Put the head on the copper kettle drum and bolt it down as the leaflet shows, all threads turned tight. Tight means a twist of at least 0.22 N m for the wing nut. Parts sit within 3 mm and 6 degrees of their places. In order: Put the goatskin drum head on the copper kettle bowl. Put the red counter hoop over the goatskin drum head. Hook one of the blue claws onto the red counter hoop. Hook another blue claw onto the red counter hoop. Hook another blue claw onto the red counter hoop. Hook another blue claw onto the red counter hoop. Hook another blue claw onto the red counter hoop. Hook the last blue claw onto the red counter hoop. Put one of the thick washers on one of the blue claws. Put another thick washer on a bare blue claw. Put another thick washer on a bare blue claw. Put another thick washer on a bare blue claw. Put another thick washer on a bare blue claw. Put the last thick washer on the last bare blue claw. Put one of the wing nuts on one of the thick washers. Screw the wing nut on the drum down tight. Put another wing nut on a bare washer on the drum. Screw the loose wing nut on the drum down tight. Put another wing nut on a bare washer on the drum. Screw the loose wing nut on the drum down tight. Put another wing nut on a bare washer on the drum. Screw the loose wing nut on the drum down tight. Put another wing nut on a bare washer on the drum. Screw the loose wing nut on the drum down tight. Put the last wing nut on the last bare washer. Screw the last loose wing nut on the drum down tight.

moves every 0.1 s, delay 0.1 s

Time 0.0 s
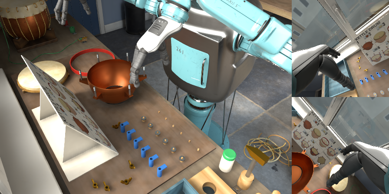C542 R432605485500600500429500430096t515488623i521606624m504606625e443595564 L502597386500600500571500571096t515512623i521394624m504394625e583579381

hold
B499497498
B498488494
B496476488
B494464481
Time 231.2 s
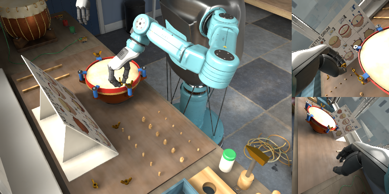C542 R421645563500600500475500403026t515526625i524567626m506567625e469614640 L475645440500600499585500552008t515466624i524444625m506442625e550606402

L501492564501519500500
L501493564501518500500
L500494565501517499500
L500497565501517499500
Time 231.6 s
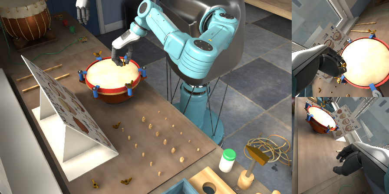C542 R421645563500600500475500403026t515526625i524567626m506567625e469614640 L477642467500600500596500528008t515466624i524443626m506442625e536602408

L500499564501516500500e458491532
L500504560500513500500e461491533
L500508554500511500500
L500514544501508500500
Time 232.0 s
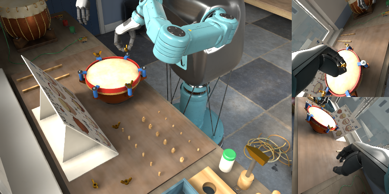C542 R421645563500600500475500403026t515526625i524567626m506567625e469614640 L477643494500600499600500507008t515466624i524443626m506442625e518598421

L500519532501506500500
L499520518
L500518508
L500511502
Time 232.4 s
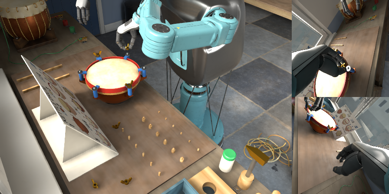C542 R421645563500600500475500403026t515526625i524567626m506567625e469614640 L477650506500600500600500500008t515466624i524443626m506442625e509601432

L500505500500501500500
hold
hold
hold
L499502499
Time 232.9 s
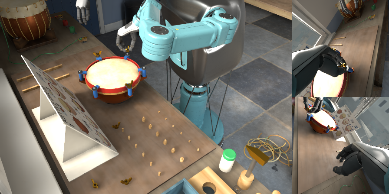C542 R421645563500600500475500403026t515526625i524567626m506567625e469614640 L477652506500600500600500499008t515466624i524443626m506442625e508603432

L498504499
L498504499
L499503499
L500503499
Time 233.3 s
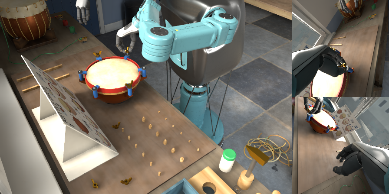C542 R421645563500600500475500403026t515526625i524567626m506567625e470614640 L477653506500600500600500499008t515466624i524443626m506442625e508604432

L500504500500500499500
L500504500
L500504500500502500500
L500502500500516500500
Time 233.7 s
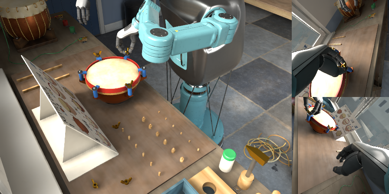C542 R421645563500600500475500403026t515526625i524567626m506567625e470614640 L477655506501600500600499499008t515466624i524443626m506442625e508605432

L500501499500531500500
L500501499500539500500e522505474
L500501500500541500500
L500500500500541500500
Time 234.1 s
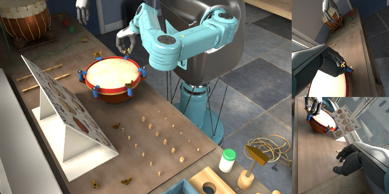C542 R421645563500600500475500403026t515526625i524567626m506567625e470613640 L477655505501600499590499456008t517466624i524443626m506443625e514607424

L500500499501538500500
L500500499501525500500
L500500500
hold
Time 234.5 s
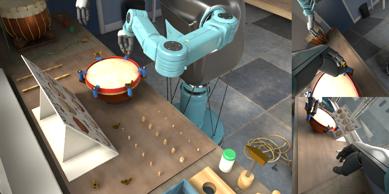C542 R421645563500600500475500403026t515526625i524567626m506567625e470613640 L477655505501600499562499422008t517465624i524442626m506443625e518609419

hold
Lt499497499i500502499m500501499
Lt501500500i500501500m500501500
Lt500501500i500499500m500499500
Lt500502500i500498500m500498500
Lt499502500i500497500m500497500
Lt499503500i500497500m500497500
Lt499508500i499490500m500490500
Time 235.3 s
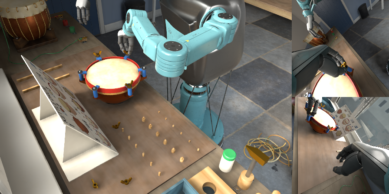C542 R421645563500600500475500403026t515526625i524567626m506567625e470613640 L477655505501600499562499422012t517468624i525440626m506441625e518609419

Lt499512500i499487499m500487500
Lt499509500
hold
Li500499500
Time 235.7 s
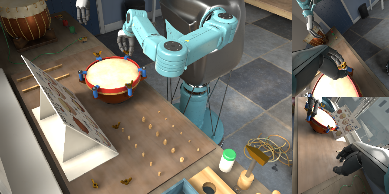C542 R421645563500600500475500403026t515526625i524567626m506567625e470613640 L477655505501600499562499422034t516478624i524428625m506429625e518609419

hold
L497500501
L492499504
L489499505501501501500
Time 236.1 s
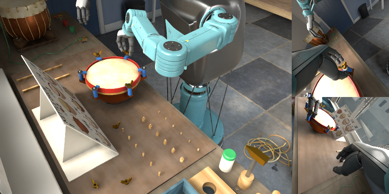C542 R421645563500600500475500403026t515526625i524567626m506567625e470613640 L476655506501600499562499422037t515479624i524427625m506427625e518609419

L487500502
L487500501500502500500
L487500504500502500500
L489500508500502500500
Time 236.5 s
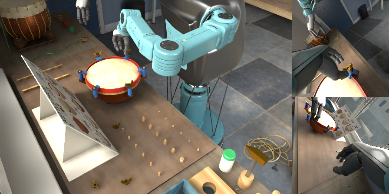C542 R421645563500600500475500403026t515526625i524567626m506567625e470613640 L471655507500600500561500420038t515480624i524427625m506427625e516610422

L492500511t499498500e491497510
L496500514500502500500e491496510
L499500515500502500500t500495500
L504500514500502500500
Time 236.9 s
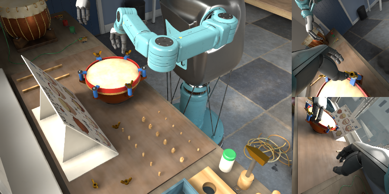C542 R421645563500600500475500403026t515526625i524567626m506567625e470613640 L468655512500600500558500419041t513483625i524427625m506427625e512609426

L508500512500502500500t502495499
L511500509500502500500t502495499
L514500506500502500500t503496499
L515500502t504498500
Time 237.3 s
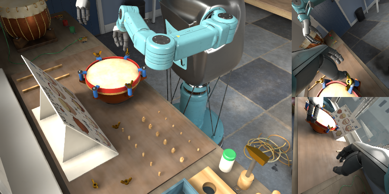C542 R421645563500600500475500403026t515526625i524567626m506567625e470613640 L471655516500600500556500417035t513477624i524427625m506427625e510609428

L515501497500501500500t504500501
L513501492500502500500t504502501
L510501489500502500500t503504501
L506501487500502500500t502505501
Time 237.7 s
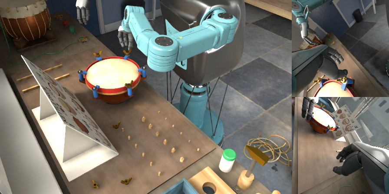C542 R421645563500600500475500403026t515526625i524567626m506567625e470613640 L477655515500600500554500416032t516474624i524427625m506427625e512609426

L501500486t500506501
L496500486500502500500t499506501
L492500488t498506500
L489500491500502500500t497505500
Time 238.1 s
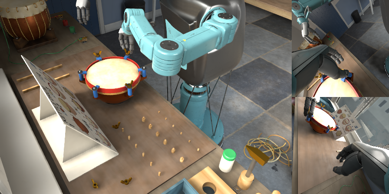C542 R421645563500600500475500403026t515526625i524567626m506567625e470613640 L477655509500600500551500414036t519478625i524427625m506427625e516610422

L488500495500502500500t496504500
L486501499500502500500t495502500
L486501503500502500500t495501500
L488500507500502500500t494499499e491498509
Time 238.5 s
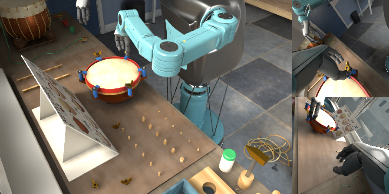C542 R421645563500600500475500403026t515526625i524567626m506567625e470613640 L472655508500600500549500413042t518484625i524427625m506427625e516611422

L491500511500502500500t495497499e490497510
L495500514500502501500t497494499e490498511
L499499515500502501500t499493499e492499510
L504499514500502500500t501492500e494499508
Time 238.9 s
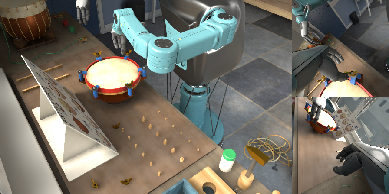C542 R421645563500600500476500403026t515526625i524567626m506567625e469614640 L469656512500600500547500412042t511484624i524427625m506427625e512610426

L508500513500502500500t503493500e495499506
L511500510500502500500t504494500e498499502
L513500506501502500500t505495500e501499499
L515500502500502500500t505496500
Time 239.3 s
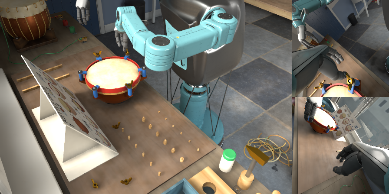C542 R421645563500600500475500403026t515526625i524567626m506567625e469614640 L472655517500600500544500410036t511478624i524427625m506427625e510610429

L515501498t506498500
L513501493500501500500t505501500
L510500489500502500500t505503500
L506500487500502500500t503505501
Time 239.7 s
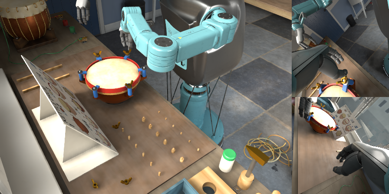C542 R421645563500600500475500403026t515526625i524567626m506567625e470613640 L478655515500600500542500409031t516473624i524427625m506427625e512610426

L501501486500502500500t501506501
L497501486t499506501
L493501488500502499500t498506501
L490500491500502499500t497506500
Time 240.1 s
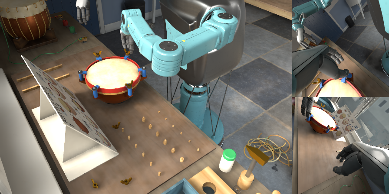C542 R421645563500600500475500403026t515526625i524567626m506567625e470613640 L478656510500600500539500408035t519477624i524427625m506427625e515611422

L487500494500502500500t496505500
L487500498500502501500t495504500
L486500503500502500500t494502500
L487500507500502500500t494500500
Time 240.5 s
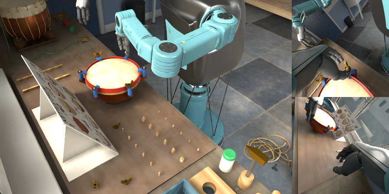C542 R421645563500600500475500403026t515526625i524567626m506567625e470613640 L473656508500600500536500407041t518483625i524427625m506427625e515612422

L490500511500502501500t494498500
L495500513500502501500t496496499
L499499515500502500500t499494499
L503499514500502500500t501493499
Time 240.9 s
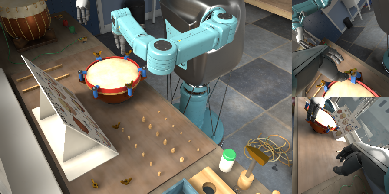C542 R421645563500600500475500403026t515526625i524567626m506567625e470613640 L470656512500600499534499406043t511485625i524427625m506427625e511612427

L507500513500502500500t502493500e496496505
L511500510501502500500t503493500e498496502
L514500507500502500500t504494500
L515500502500502500500
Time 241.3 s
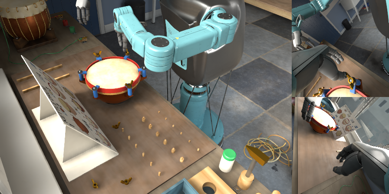C542 R421645563500600500475500403026t515526625i524567626m506567625e470614640 L473656517500600500531500405037t511479624i524427625m506427625e509611429

L515500498500502500500t505497500
L513501493t505499500
L510501489500501499500t505502500
L506501487500502499500
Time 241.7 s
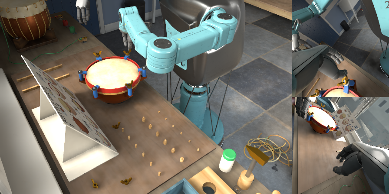C542 R421645563500600500475500403026t515526625i524567626m506567625e469614640 L479656516500600500528500404032t515474624i524427625m506427625e511611427

L502501486500502500500t503505501
L498501486500502500500t501506501
L494500487500502500500t499507501
L490500491t498507501
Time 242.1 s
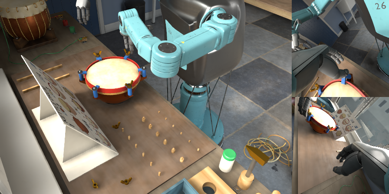C542 R421645563500600500475500403026t515526625i524567626m506567625e469614640 L479656510500600500525500403034t519476624i524427625m506427625e514613423

L487500494500502500500t497506500
L486500498500502500500t496504500
L487500503500502500500t495503500
L494499502t494501500
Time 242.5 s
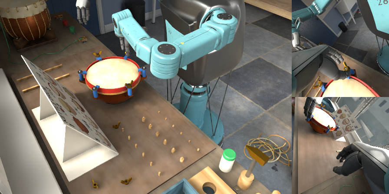C542 R421645563500600500475500403026t515526625i524567626m506567625e469614640 L474656508501600500523500403040t519482625i524427625m506427625e514614423

L506496492500501501500t493499500
L511495488t493497500
Lt498497500
L502499499t502497500
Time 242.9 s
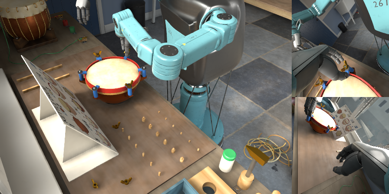C542 R421645563500600500476500403026t515526625i524567626m506567625e469614640 L476655506500600500522500402040t512482625i524427625m506427625e516614421

hold
hold
Lt501491500i498507500m498507500
Lt501490500m498508501
Li498507500m498508500
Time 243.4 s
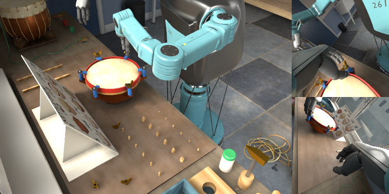C542 R421645563500600500475500403026t515526625i524567626m506567625e469614640 L476654506500600500522500402035t515478625i523429625m506428625e516614421

Li499504500m499505500
hold
Lm500501500
Li500501500
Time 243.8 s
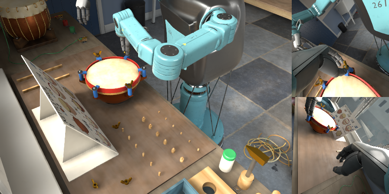C542 R421645563500600500475500403026t515526625i524567626m506567625e469614640 L476654506500600500522500402018t516470625i521436625m504436625e516614421

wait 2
L500500500500516500500
L500500500500533500500e486507515
L499500501500540500500
L500500501500540500500
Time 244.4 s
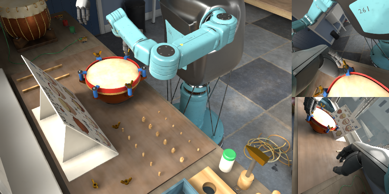C542 R421645563500600500475500403026t515526625i524567626m506567625e469614640 L476654506500600500492500400019t516470625i521436626m504436625e513615424

L501500501500540500500t497500499i500502500
L501500501500539500500t495499499
L501500501500533500500t494498498i500504499e483497526
L501500500499526500500t492497498i501505499
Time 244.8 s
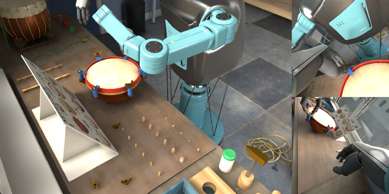C542 R421645563500600500475500403026t515526625i524567626m506567625e469614640 L476654506500600501440501420020t517471625i521436626m504436625e505618436

L501500500499523501500t491495498i501505498
L500500500500522501500t491494498
L500500500500522500500e492493518
L500500500500522500500e492486517
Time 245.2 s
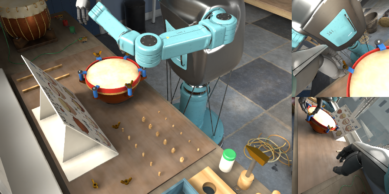C542 R421645563500600500475500403026t515526625i524567626m506567625e469614640 L477655506500600500417500444019t514471624i521437625m504436625e501617444

L501499501499522500500t501499501i500501500e493484517
L501500501499522500500e494483517
L501500500500522500500t500497501i500502501e495480516
L501500499500520500500t495495499i501504500
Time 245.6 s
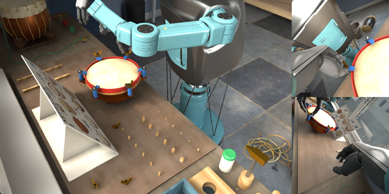C542 R421645563500600500475500403026t515526625i524567626m506567625e470613640 L477654507500600500404500472021t520472625i520435626m504436625e498611451

L501501498500513500500t489493498i502506500e498493508
L500501498500506500500t484491496i503507498
hold
hold
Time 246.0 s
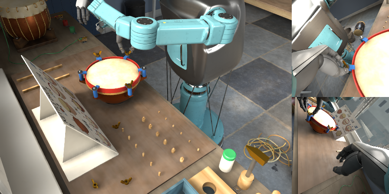C542 R421645563500600500475500403026t515526625i524567626m506567625e470613640 L477654507500600500401500487020t518471625i521435627m504436625e497607455

Lt496498499i500502499
L500501499499488500500t498499500i500501500
L500501499499466501500t499500500i500501500
L499494499500462500500t500501500i500499500m500499500e512497469
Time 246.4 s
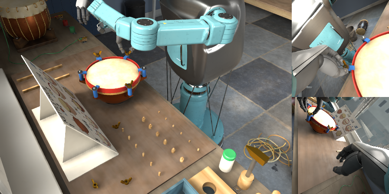C542 R421645563500600500475500403026t515526625i524567626m506567625e470614640 L477654507500600499403500474020t518471625i521435626m504436625e498607454

L500483499501478500500t501502500i500497500m500498500
L500470499500489500500t500504500i500494500m500495500
L500459497500487500500t498503500i501497500m501497500
L500453488500480500500i502499500m502498500e514473482
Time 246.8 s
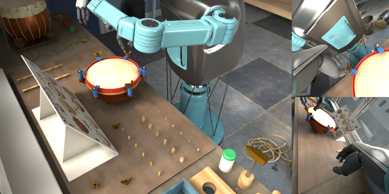C542 R421645563500600500475500403026t515526625i524567626m506567625e469614640 L477645506500600499417499444026t518474625i521432626m504433625e501604445

L501452477500474500500e523471471
L503460466501471500500t499500500
L503473457501469500500i501501499
L503486452500468500500
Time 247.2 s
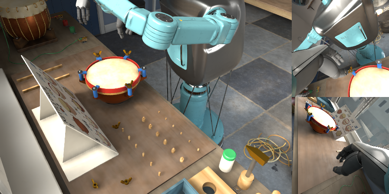C542 R421645563500600500475500403026t515526625i524567626m506567625e470614640 L477627495499600500444500417028t516475625i523432626m506432625e510593433

L503496452500467499500e544498459
L503503453500467499500e545500464
L503506455500467500500e546503468
L503509457500467500500e545505473
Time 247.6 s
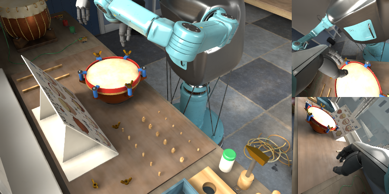C542 R421645563500600499475499403026t515526625i524567626m506567625e470614640 L478626475500600500489500401027t516475625i524433625m506432625e527592415

L503511458500467500500e545506477
L502511459500466500500e543505482
L503513461500466500500
L503513462500467500500
